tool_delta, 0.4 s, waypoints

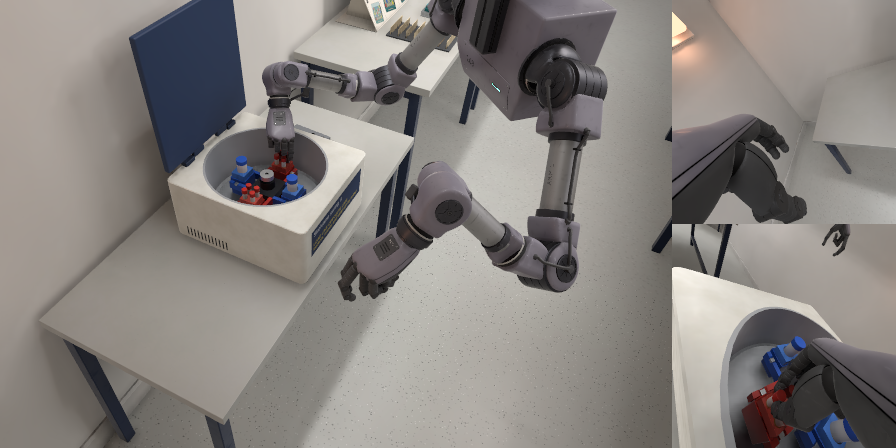R -106 1004 1271, -1 100 -1, 15 0 -99, 3, tips 14 32 124, 21 56 126, 5 45 63, -12 43 56, -28 40 51. L 91 782 617, 0 100 -1, 95 0 32, 62, tips 15 -8 125, 24 -85 125, 5 -85 126, -11 -40 66, -27 -38 59. Base. Camera 1183, 3 71 70, 100 -4 0

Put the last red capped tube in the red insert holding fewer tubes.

R500500500500500500501t500499500i500501500m500500500r500500500l500500500 L500500500t500500500i500500500m500500500r500500499l500500500
